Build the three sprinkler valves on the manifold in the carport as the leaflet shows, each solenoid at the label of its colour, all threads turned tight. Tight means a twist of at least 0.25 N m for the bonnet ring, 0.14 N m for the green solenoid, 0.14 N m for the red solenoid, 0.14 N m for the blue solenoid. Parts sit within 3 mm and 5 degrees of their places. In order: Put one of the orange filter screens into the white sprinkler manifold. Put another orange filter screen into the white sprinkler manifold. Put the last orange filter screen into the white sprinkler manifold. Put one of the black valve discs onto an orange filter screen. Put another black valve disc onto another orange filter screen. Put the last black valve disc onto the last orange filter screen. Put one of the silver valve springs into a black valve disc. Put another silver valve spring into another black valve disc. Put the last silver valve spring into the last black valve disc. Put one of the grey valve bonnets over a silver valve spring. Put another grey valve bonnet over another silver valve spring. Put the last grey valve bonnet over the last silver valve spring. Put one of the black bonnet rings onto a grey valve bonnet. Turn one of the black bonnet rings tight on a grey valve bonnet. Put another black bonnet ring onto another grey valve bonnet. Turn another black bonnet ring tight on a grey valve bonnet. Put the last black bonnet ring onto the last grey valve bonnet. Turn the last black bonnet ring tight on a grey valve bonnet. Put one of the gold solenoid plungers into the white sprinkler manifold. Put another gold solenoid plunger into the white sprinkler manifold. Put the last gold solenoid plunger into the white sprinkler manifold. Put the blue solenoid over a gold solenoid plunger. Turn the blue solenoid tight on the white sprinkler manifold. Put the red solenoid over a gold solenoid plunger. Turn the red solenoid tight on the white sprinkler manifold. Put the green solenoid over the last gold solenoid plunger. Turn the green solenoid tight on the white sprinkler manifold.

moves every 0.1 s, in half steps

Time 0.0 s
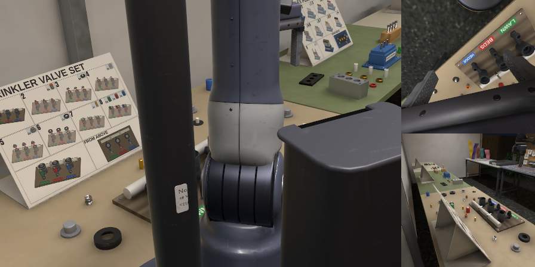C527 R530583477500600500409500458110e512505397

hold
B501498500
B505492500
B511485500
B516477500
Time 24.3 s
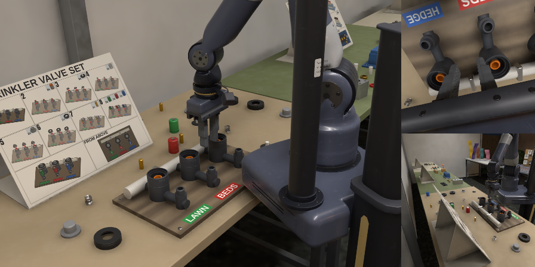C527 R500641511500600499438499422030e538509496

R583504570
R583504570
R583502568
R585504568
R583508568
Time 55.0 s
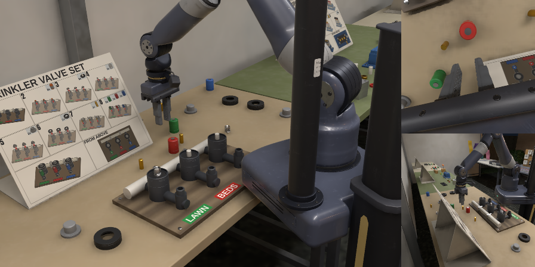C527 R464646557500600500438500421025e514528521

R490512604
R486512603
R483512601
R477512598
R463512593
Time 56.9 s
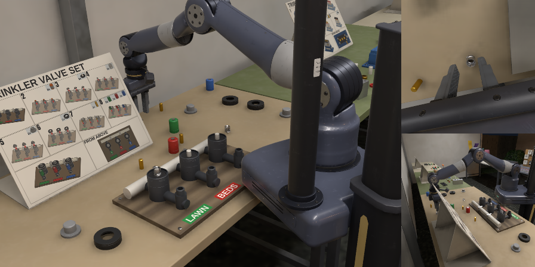C527 R441657594500600500438500421034e501564543

hold
hold
hold
R496514500
R492528499
R494532499
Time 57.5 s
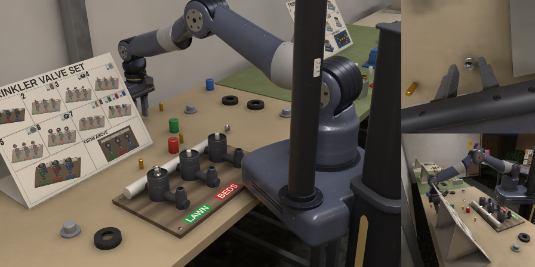C527 R440661594500600500438500421034e500567543

R500522500
R504512498
hold
R502498500
R502498500500500502480
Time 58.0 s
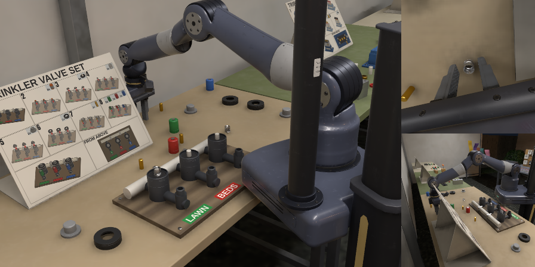C527 R440663594500600500438500421034e499569544

hold
hold
hold
hold
hold
R502494498500500500496
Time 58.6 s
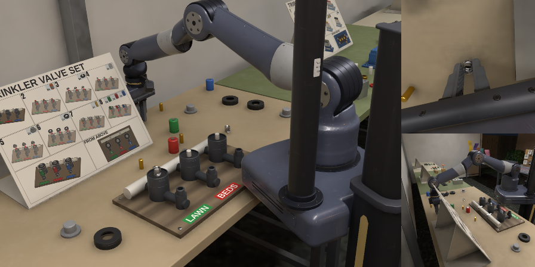C527 R440663594500600500438500421017e499569544

R504478500
R510460503
R537454510
R567454512
R580456487
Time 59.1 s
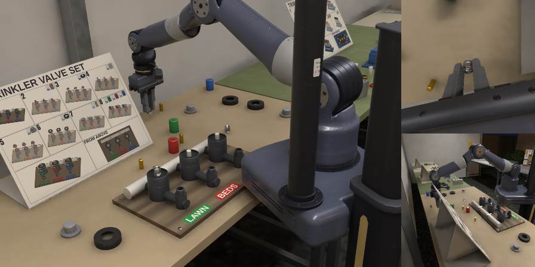C527 R450653596499600500438500422017e504559544

R576462454
R564468429
R554476415
R546480409
R541480406
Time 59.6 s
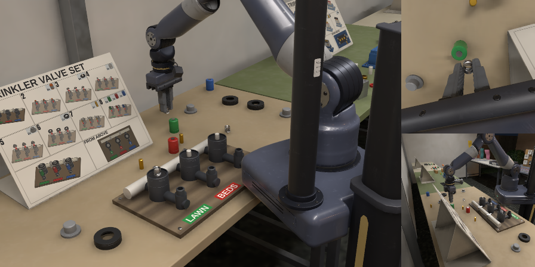C527 R466646575499600500438500421017e515536533

R537480404
R533482405
R531484403
R529484403
R527482402
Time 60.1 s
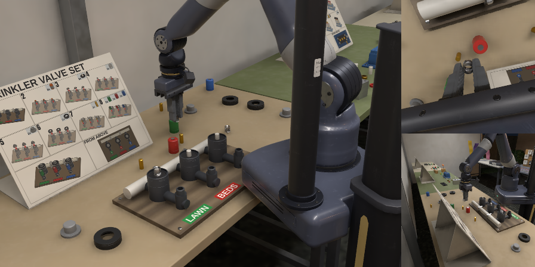C527 R475642548500600501438500421017e522522517

R525482402
R525482402
R525482400
R523482400
R521484402
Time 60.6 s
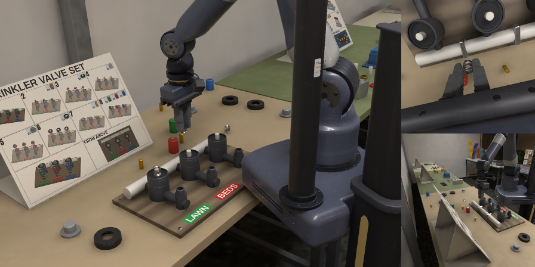C527 R482637521500600501438501422017e530513502

R521486406
R518490413
R513502441
R505514470
R503514488
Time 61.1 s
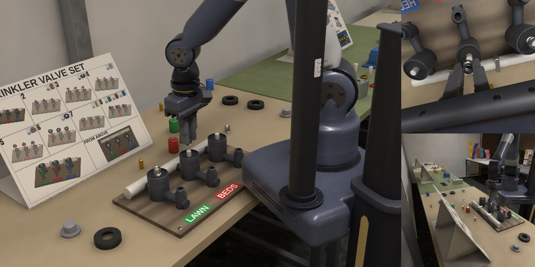C527 R485637505500600500438500422017e534510494

hold
hold
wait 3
R500500502
hold
hold
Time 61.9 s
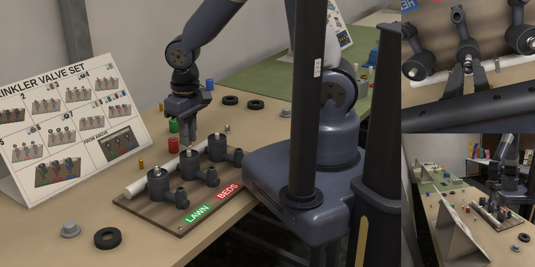C527 R485638505500600500438500422017e533511494

hold
R500506500
R500514500
R500514500
R502510500
R502510500
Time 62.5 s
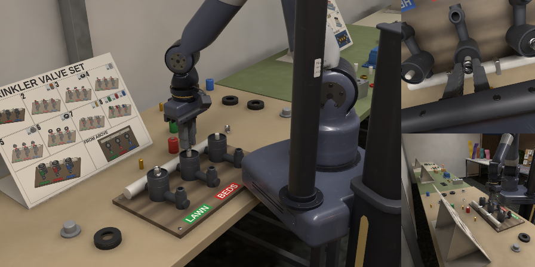C527 R485641505500600500438500422017e531512494

R502508500
R502504500
hold
hold
R502506500
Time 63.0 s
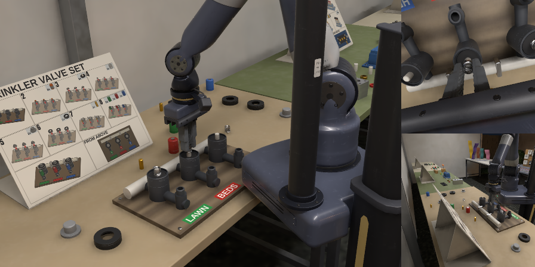C527 R485642505500600500438500422017e530512495

R502514500
R502514500
R502510500500500500510
R502504500500500500508
hold
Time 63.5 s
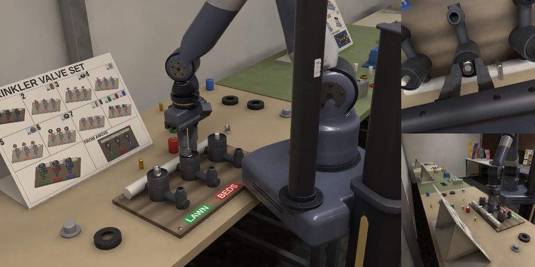C527 R485645505500600500438500422025e527513495

hold
R502496500
R502480502
R505464507
R516464534
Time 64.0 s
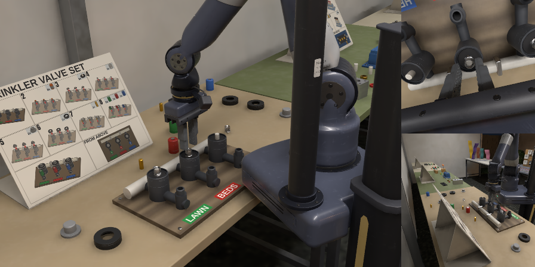C527 R485640506500600500438500421025e531512495

R527472565500500500509
R535488586
R540502593
R542508595
R541508597
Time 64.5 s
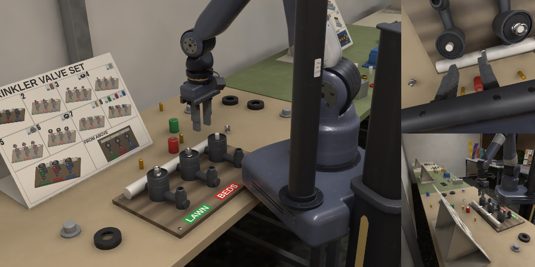C527 R494639530500600499438499421034e536511503

R541510597
R540514595
R540524593
R538534589
R538538591
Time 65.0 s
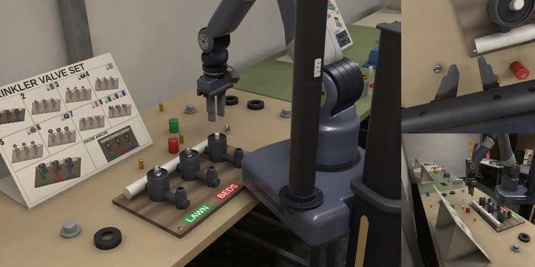C527 R504645555500600499438499421034e536515518

R538538591502500500491
R535540582
R530540572502500498503
R521536549
R511530523
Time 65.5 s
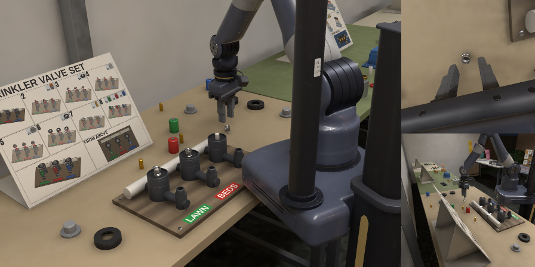C527 R511655573500600500438500421034e535524535

R505516507
R502504502
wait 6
R502500498
hold
R502498498
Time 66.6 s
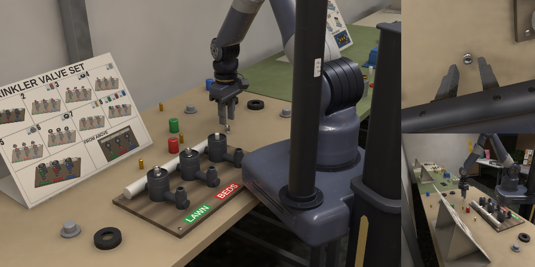C527 R511657574500600500438500421034e534526536

hold
hold
R502516500
R502530500
R502532500
R502524498
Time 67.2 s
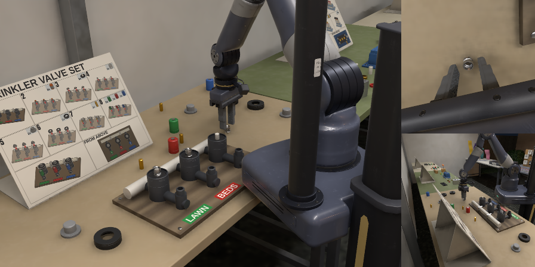C527 R511662574500600500438500421034e533529539

R502512498
hold
R500500500
R500500500500500502480
hold
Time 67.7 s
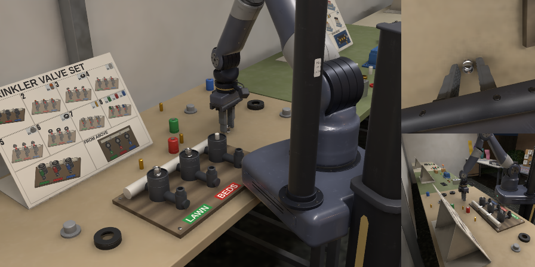C527 R511663574500600500438500422024e532530540

hold
hold
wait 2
R502488498
R502470496
R498454482
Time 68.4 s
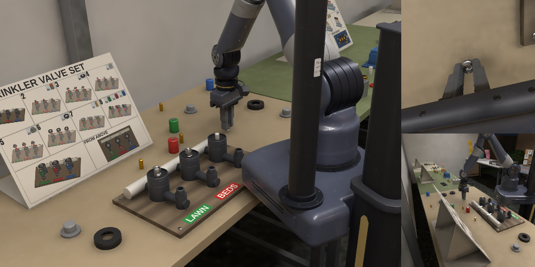C527 R511661574499600500438500422017e533528539

R493446455
R487444432
R487446420
R485450416
R484450414498500500500
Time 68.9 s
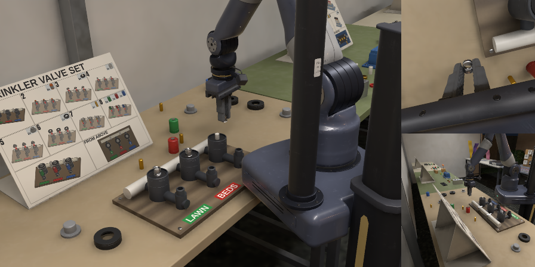C527 R508646556500600501438500421017e537516521

R485452414
R486456412
R485466414
R483476416
R487492432
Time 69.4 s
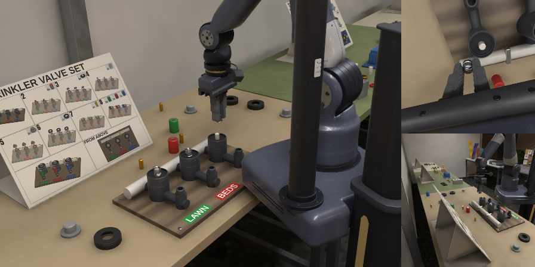C527 R504636533500600501438500422017e544509503

R493510459
R498514482
hold
hold
R502500500
hold
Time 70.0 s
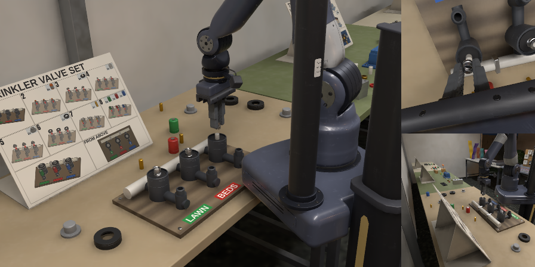C527 R503638527500600500438500422017e543509501

R500504500
R500512498
R500514498
R500512500
R500510500
